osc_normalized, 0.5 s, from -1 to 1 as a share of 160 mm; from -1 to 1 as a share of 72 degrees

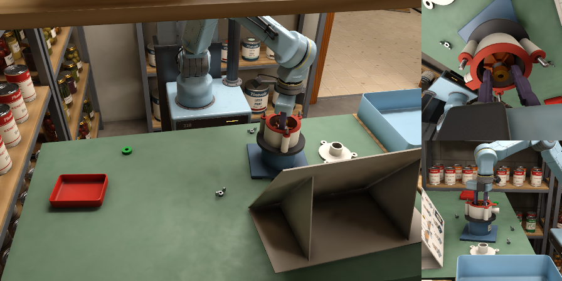R 585 178 147, 0 -1 -100, 88 -48 1, 32. Base. Camera 1390 -173 721, -78 14 -61, 17 98 1

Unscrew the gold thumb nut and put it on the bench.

[0.080, 0.040, -0.002, 0.003, -0.009, -0.802, 0.12, 0.000, 0.000, 0.000]
